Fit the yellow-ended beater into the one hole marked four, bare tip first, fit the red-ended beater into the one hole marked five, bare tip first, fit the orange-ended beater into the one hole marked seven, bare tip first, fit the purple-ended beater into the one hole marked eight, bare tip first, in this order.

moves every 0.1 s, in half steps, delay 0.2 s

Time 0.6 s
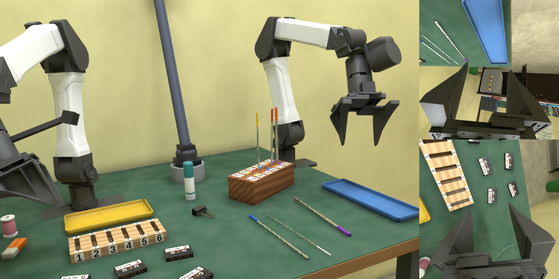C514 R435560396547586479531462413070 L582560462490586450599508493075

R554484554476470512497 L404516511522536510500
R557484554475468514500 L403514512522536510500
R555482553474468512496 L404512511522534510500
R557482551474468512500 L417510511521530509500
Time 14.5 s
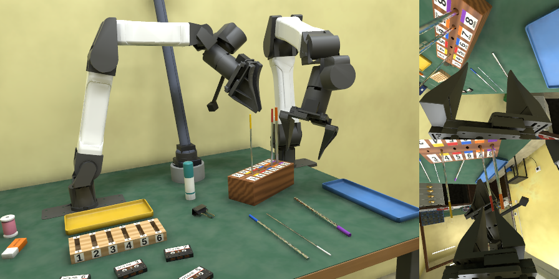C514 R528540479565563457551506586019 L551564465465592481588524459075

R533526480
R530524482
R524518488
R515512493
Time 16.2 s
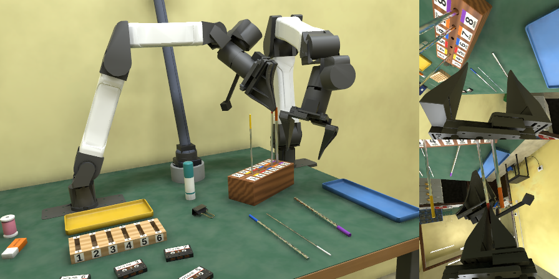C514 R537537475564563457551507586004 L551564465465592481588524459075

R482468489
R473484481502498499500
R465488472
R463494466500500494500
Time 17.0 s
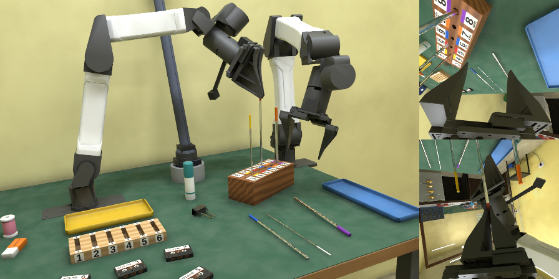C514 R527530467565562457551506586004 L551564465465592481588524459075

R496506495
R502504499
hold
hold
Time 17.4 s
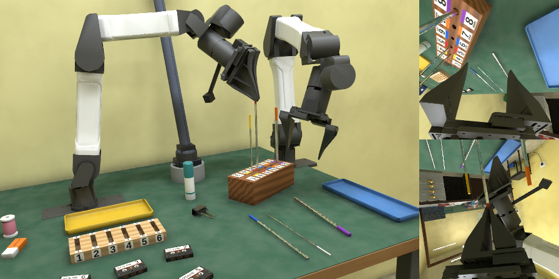C514 R525532465565562457551506586004 L551564465465592481588524459075

R504498499
R506498498
R504500499
hold
R503502500502498499500
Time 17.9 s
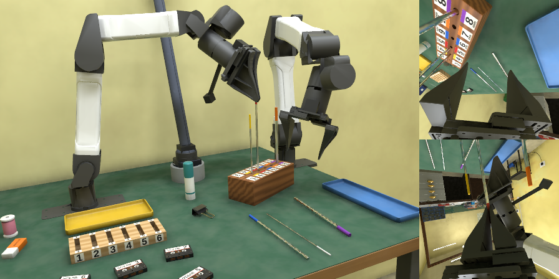C514 R525532465565562457551506586004 L551564465465592481588524459075

hold
R503500500
hold
R503500500
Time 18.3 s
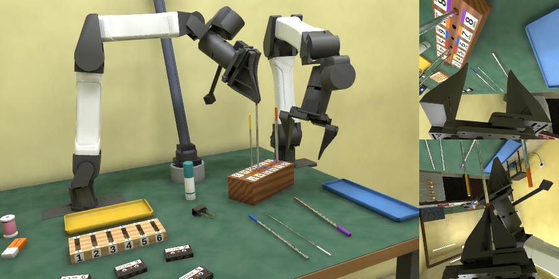C514 R526533465565562457551506586004 L551564465465592481588524459075

R503502500
R503504500
R503506500
hold
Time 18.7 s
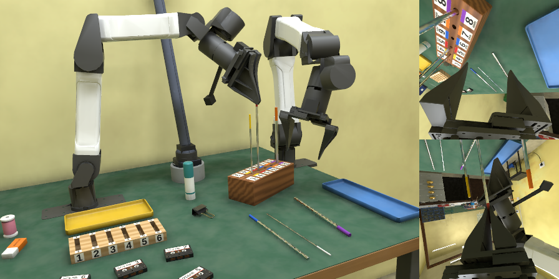C514 R526534465565562457551506586004 L551564465465592481588524459075

R501500502
hold
hold
R500502500
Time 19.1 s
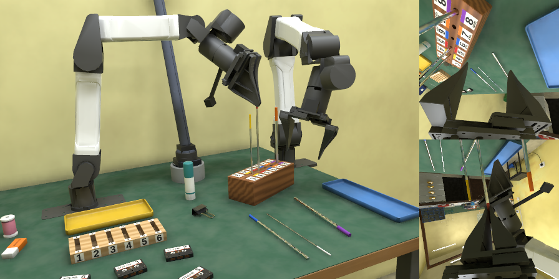C514 R526535465566562457551506586004 L551564465465592481588524459075

R500506500
R500514500
R497524500
R497532500
R499538498
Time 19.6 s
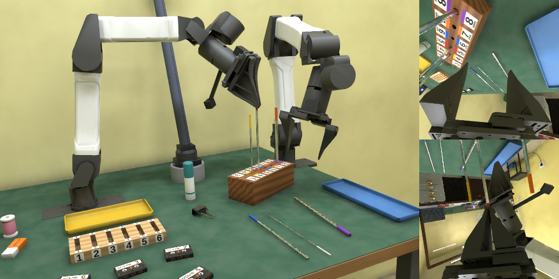C514 R526536465566562457551505586004 L551564465465592481588524459075

R499538498
R499534498
R500524500
R500516500
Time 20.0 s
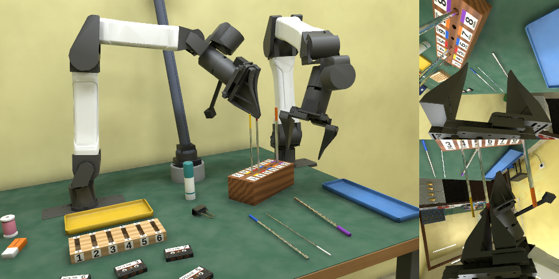C514 R525543464566562457551505586004 L551564465465592481588524459075

hold
hold
hold
R500504500500500500510
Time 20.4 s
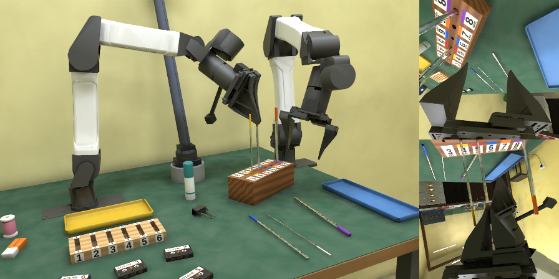C514 R525546465566562458551505586004 L551564465465592481588524459075

hold
hold
hold
R497498503
R491494505
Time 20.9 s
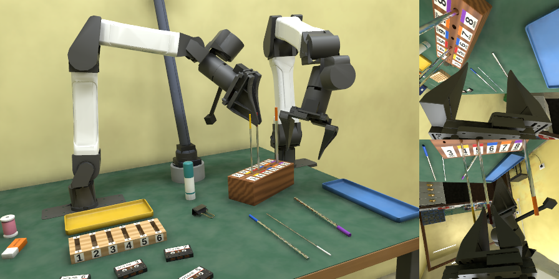C514 R525546465566562458551505586014 L551564465465592481588524459075

R481484508
R472474516
R472470529497500500503
R482472547495502497500
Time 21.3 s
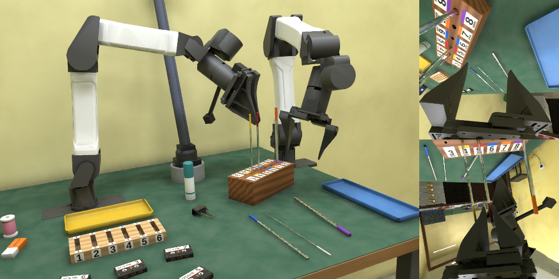C514 R524545466566562458550505586014 L551564465465592481588524459075

R508478562495498497503
R543482569497492497500
R562492560501486502500
R562500539502486506500
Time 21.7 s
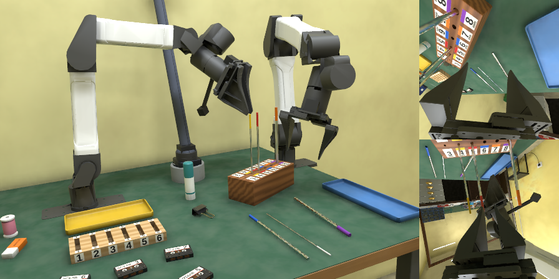C514 R521540474568560457550506586020 L551564465465592481588525459075

R552510518504488507500
R542520503502492506500
R536526493
R535528489
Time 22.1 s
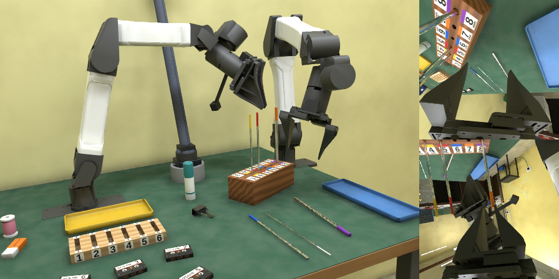C514 R533539482570561463543505590020 L551564465465592481588524459075

R532526488
R525520492
R516512494
hold
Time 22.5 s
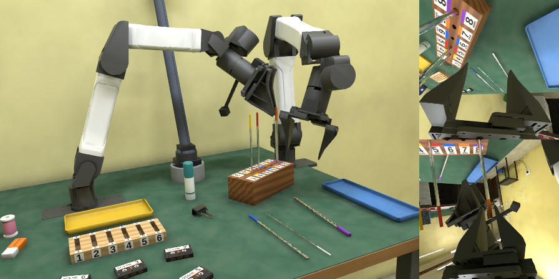C514 R539545480569563465541506591020 L551564465465592481588525459075

hold
hold
R504502502500498500480
hold
R504502505
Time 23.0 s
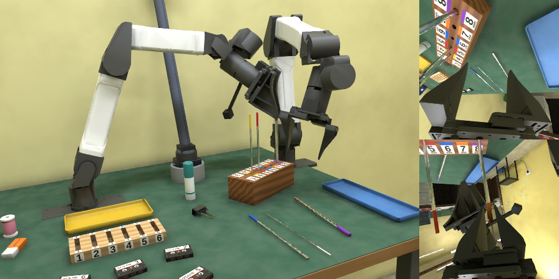C514 R540546479569563464542505591020 L551564465465592481588525459075

R503502503
R501496502
R501486502
R500472500
R498454501
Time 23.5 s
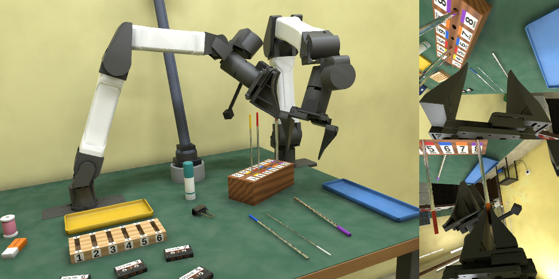C514 R541545480570562465541505591006 L551564465465592481588525459075

R498444501
R498442501
R493452495
R483464486
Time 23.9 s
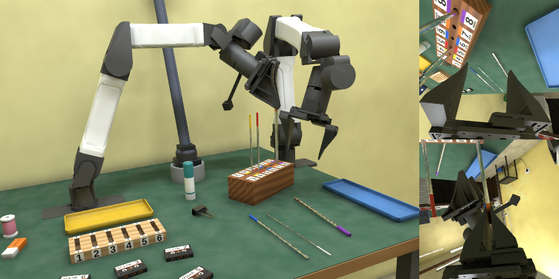C514 R540538480570562465541505591006 L551564465465592481588525459075

R477480480500500500500
R475492477
R480500480
R492504488
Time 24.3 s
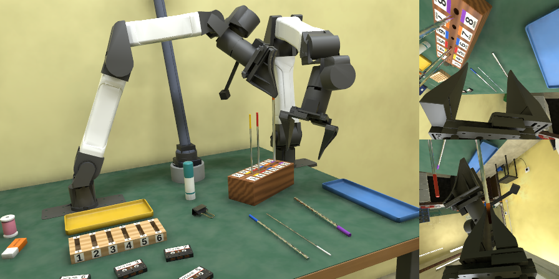C514 R538531478569563465541505591006 L551564465465592481588525459075

R502502496
R503500500
hold
hold
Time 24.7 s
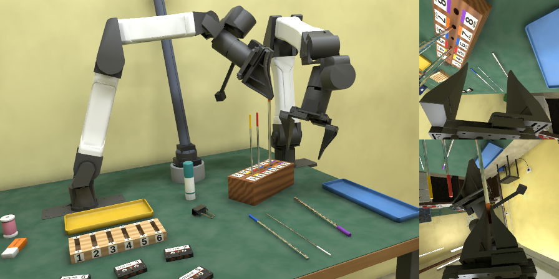C514 R535533475569563465541506591006 L551564465465592481588525459075

hold
R508494501
R510494499
hold
hold
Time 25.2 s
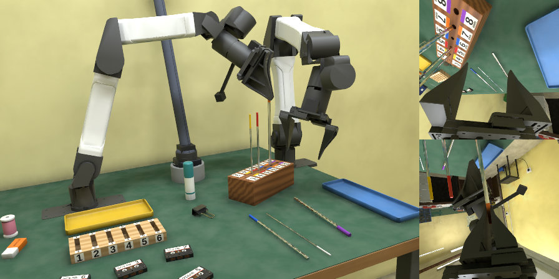C514 R536533475569563465541506591006 L551564465465592481588525459075

hold
R506500500
R506502500
R506504500
R504506502
R504506502
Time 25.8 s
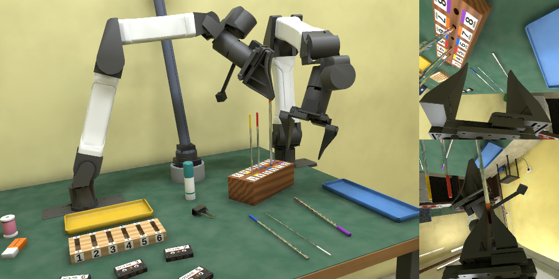C514 R536533474569563464542506591006 L551564465465592481588525459075

hold
hold
R503496500
hold
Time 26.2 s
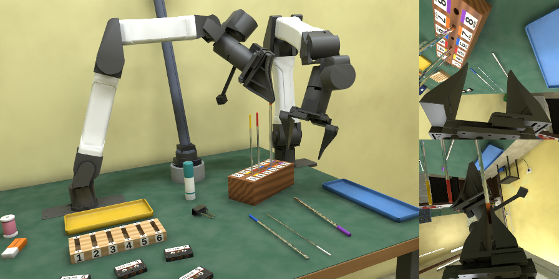C514 R536535474569563465542506591006 L551564465465592481588525459075

hold
R501498502
R500502500
R497512500500498497500
R496520501
R497530500
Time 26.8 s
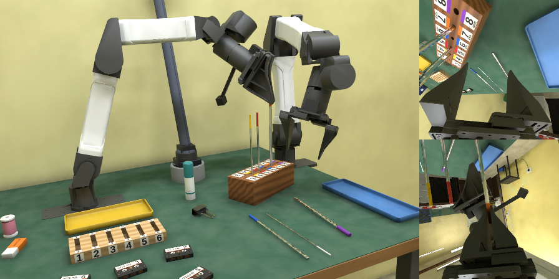C514 R536536474569563465541505591006 L551564465465592481588525459075

R499538498
R500540500
R499536498
R499526498
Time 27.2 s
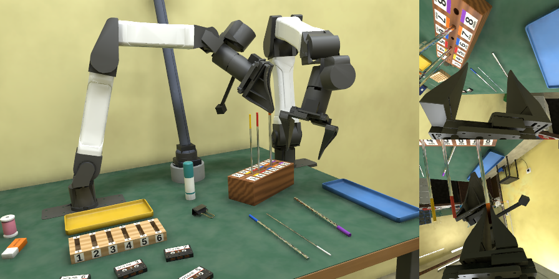C514 R536543475570562465541505591006 L551564465465592481588525459075

R497516500
hold
hold
R500506500
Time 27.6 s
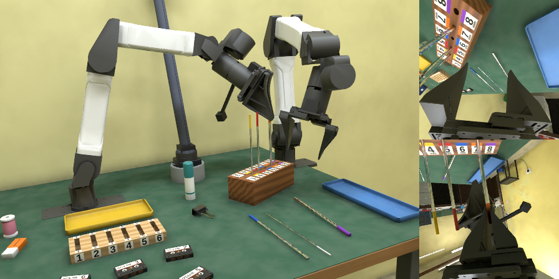C514 R535546475571562465541504591006 L551564465465592481588525459075

hold
R499506498498500501510 L497500500500498500497
L498504491500494500500
R497506500 L500510479497486497492
R493502504 L503520463496476493500
R487502506 L504528449495466488492
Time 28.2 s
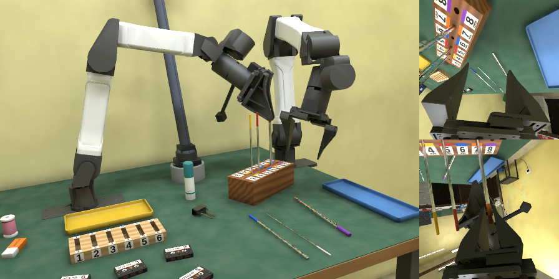C514 R535546475570562465541504591016 L551564464465592480588525460072

R474498509 L506532439494462487500
R464494513499502498500 L506532437494460487493
R457476508500508497500 L505532435494458487500
R451456498503516497504 L505530435494458487492
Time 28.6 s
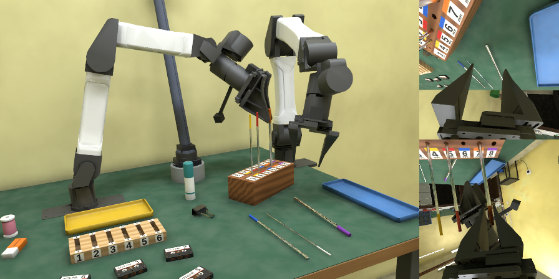C514 R533547476570562465541505591016 L551569456476593472596518477056

R447432485504526499500 L505528435494458487500
R447414472506532498504 L505526435491458487492
R452412457509534495500 L505528435491458487500
R459422443513534494500 L505526441492462488497
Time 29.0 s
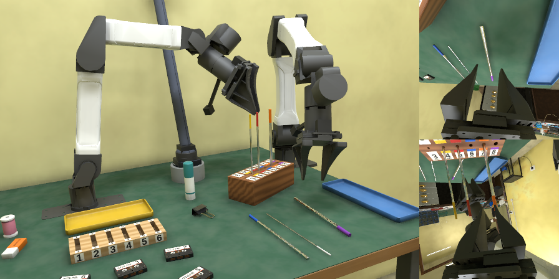C514 R524537475567562459551502586022 L552575442494593464599508506033

R472440424518532493500 L504522452494470490500
R483452406522528489504 L504516465496478493500
R491462400526526488500 L503508479497486497500
R495464399526524488500
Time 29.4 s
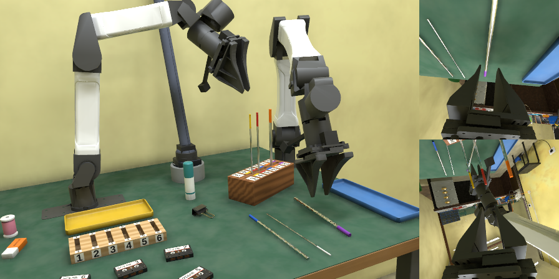C514 R518524464560563451568492573026 L553580433510591460596502527030

R498466399526524488500 L499500496499498498500
R499468406526522488500
R500478423522518489500
R501486446515512493503 L502500496
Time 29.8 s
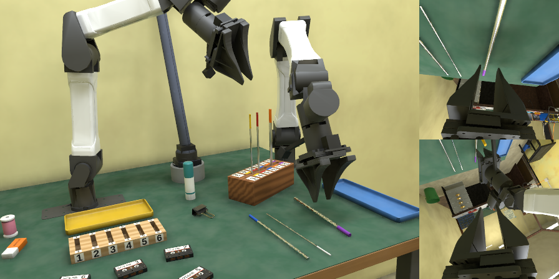C514 R517518447558566452576477561026 L553580431512591460595501531030

R502494472509506498500
hold
hold
hold
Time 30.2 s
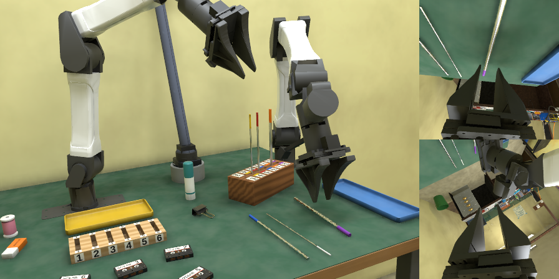C514 R517515435557568454580467551029 L553580431512591460595501531030

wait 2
L499510496498498501496
L495520494498498501494
L493532495
L495538497498500501500
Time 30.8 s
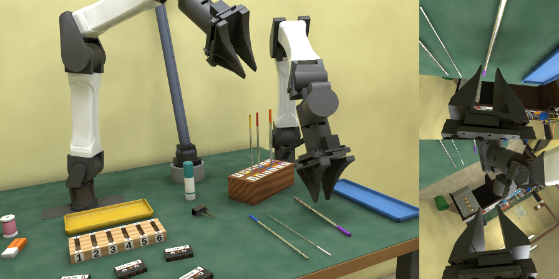C514 R517515435557568454580467550029 L553581431512591460595501531026

L497536500
L497526500
L497516500
hold
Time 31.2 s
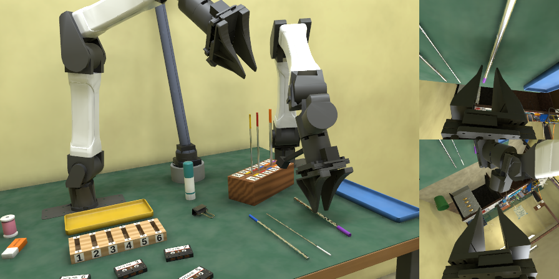C514 R517515435557568454580467550029 L552587431512591460595502531024

hold
L499502498
L499502498498498501476
hold
L500502500
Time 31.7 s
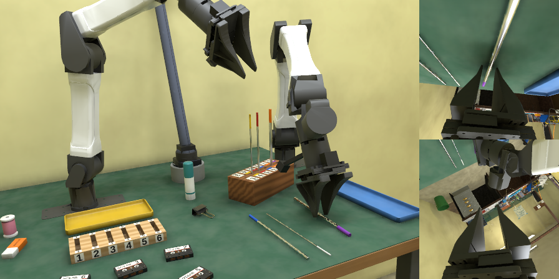C514 R517515435557568454580467550029 L552589431512591459595502531024

hold
L500500500
L500492500
L500480500
L497460500498502501500
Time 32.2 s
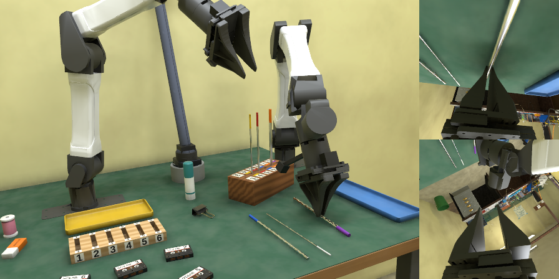C514 R517515435557568454580467550029 L552589430512590459595502532007

L493446495493504504500
L489442491485508505500
L483444486477512507500
L479448481470516508500
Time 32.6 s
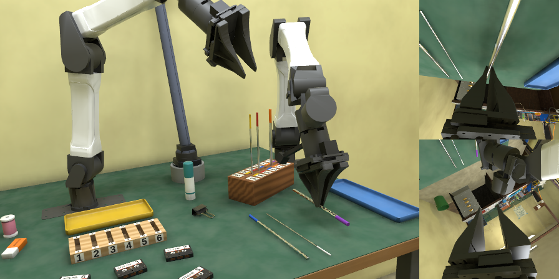C514 R517515435557568454580467550029 L551580430509589455595505530007

L475448480464520507500
L470448481461522507500
L470446483461522507500
L470444486460522505500
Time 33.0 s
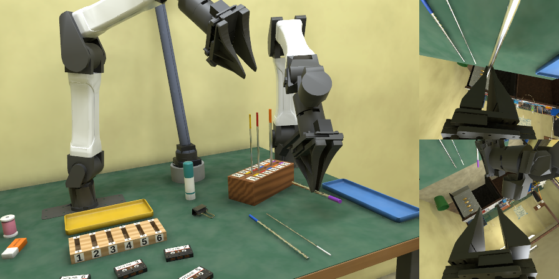C514 R517515435557568454580467550029 L548572428501580440597513519007

L470440489460522503500
L471438493460522503500
L472436498460522503500
L472436501459522501500
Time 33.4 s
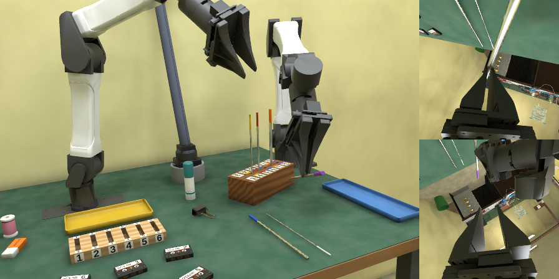C514 R517515435557568454580467550029 L542562426489564424598519502007

L474436504459522498500
L477436507459522498500
L477436510459522498500
L476436512459522498500
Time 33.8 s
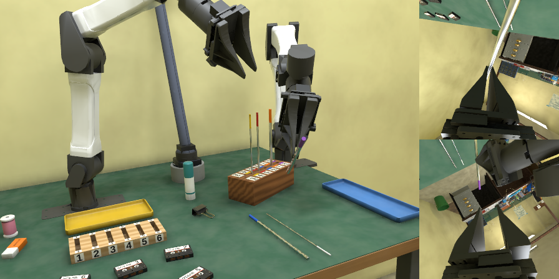C514 R517515435557568454580467550029 L538552427478543413597517484007

L476436515458520497500
L474436522456520495500
L475438526458518494500
L477442528459518493500
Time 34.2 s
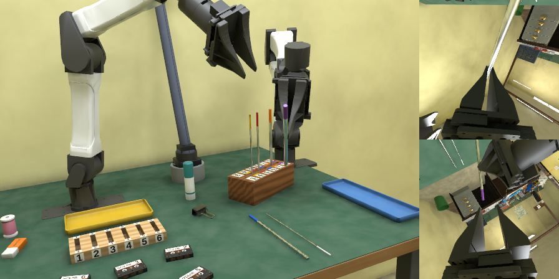C514 R517515435557568454580467550029 L533541430467522408594510468007

L479446528462516493500
L485456523469512495500
L487466516476510497500
L492476509
